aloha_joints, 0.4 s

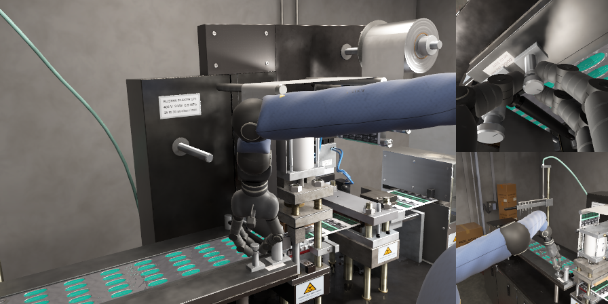R joints 113 -21 -97 74 -78 6 94, 688 463 1079, 31 9 -95, -5 100 8, 10, tips 0 -19 176, 15 13 177, -15 14 177. Torso joints 662. Camera -222 248 1523, 94 28 -21, 28 -96 -5
[1.968, -0.372, -1.689, 1.283, -1.361, 0.102, 1.644, 0.07, 0.000, -0.019, 0.176, 0.015, 0.013, 0.177, -0.015, 0.014, 0.177, 0.662]

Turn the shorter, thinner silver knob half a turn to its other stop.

[1.967, -0.372, -1.677, 1.285, -1.371, 0.087, 0.949, 0.00, 0.000, -0.005, 0.170, 0.015, 0.004, 0.173, -0.015, 0.004, 0.173, 0.660]
